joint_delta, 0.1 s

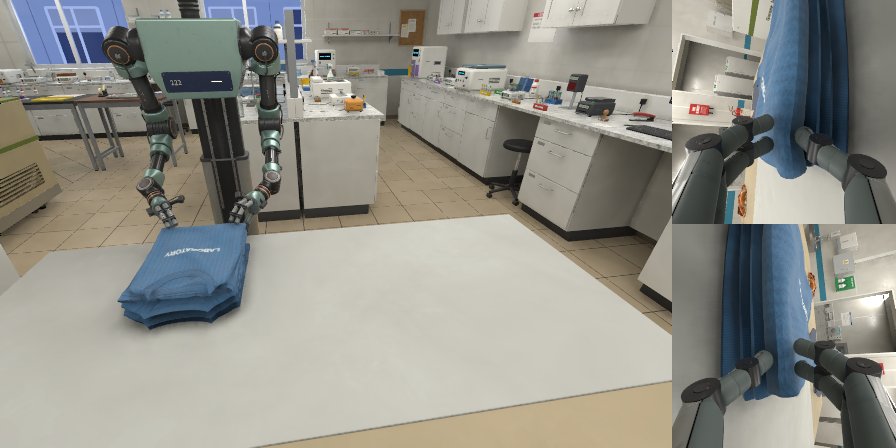R joints -27 -3 91 99 -31 -105, 420 -101 887, 83 50 -27, 31 0 95, 19, tips 0 -19 146, 12 17 147, -12 17 146. L joints -26 -3 91 98 -31 -103, 426 102 887, 82 -50 -27, -31 0 -95, 19, tips 0 19 146, 12 -17 147, -12 -17 146. Torso joints 861. Base. Camera 1427 302 1412, -87 12 -48, 14 99 -1

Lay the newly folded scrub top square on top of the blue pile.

R486498512500499498505t500497500i500503500m500503500 L488501511503499498506t500502500i500497500m500497500 B500500500
